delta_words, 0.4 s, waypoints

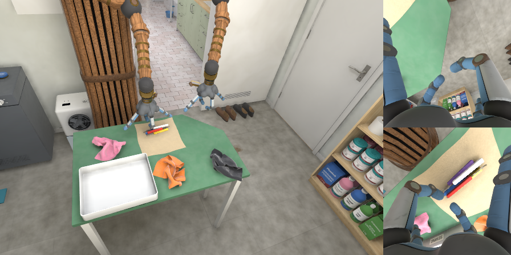R -174 945 956, 1 100 0, 47 0 -88, 27, tips 0 -24 162, 144 0 159, 0 23 163, -143 0 160. L 170 890 1097, 0 100 0, -50 0 87, 26, tips 0 23 163, 146 0 158, 0 -23 163, -146 0 158. Base. Camera 1860, 7 70 71, 100 -9 0

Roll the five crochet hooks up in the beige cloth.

R left 61 up 31 near 1 ccw 2 close 1t500501500i502500498m500500500r497500497 L right 0 open 1t500500500i500500500m500500499r499500500
